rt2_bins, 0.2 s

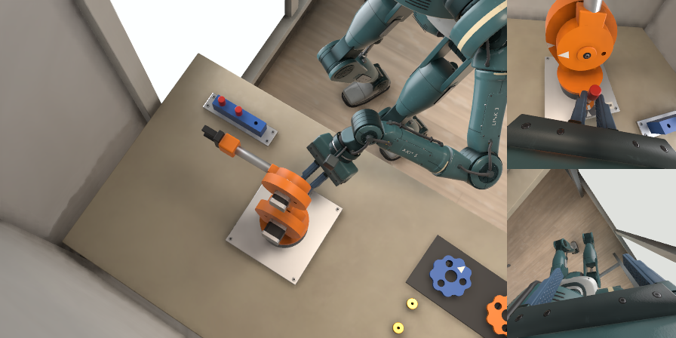R 218 -188 287, 0 0 -100, 0 -100 0, 110. L 556 258 108, 75 3 -66, 6 -100 1, 16. Base. Camera 796 546 1548, -11 -26 -96, -85 53 -5

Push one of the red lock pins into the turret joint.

0 128 128 128 128 128 128 0 128 128 127 128 128 128 255 128 128 128
